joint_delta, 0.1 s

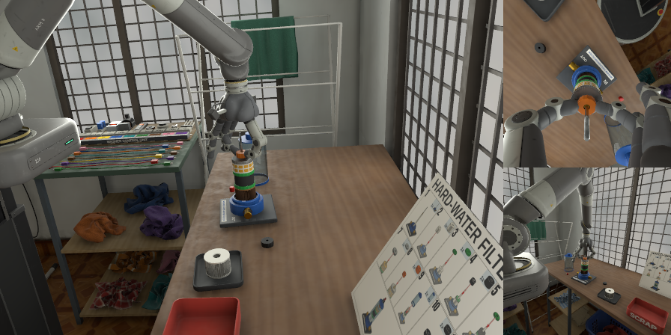R joints 2 42 35 99 -46 58 -117, 573 237 1018, -1 0 -100, -85 52 0, 24, tips 0 -26 158, 30 94 177, 0 22 160, -30 99 175. Torso joints 872. Base. Camera 844 -839 1437, -21 90 -38, 98 19 -8

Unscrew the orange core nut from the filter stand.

R501499500502501499502499t500499500i500501499m500501500r500500500 B500500500
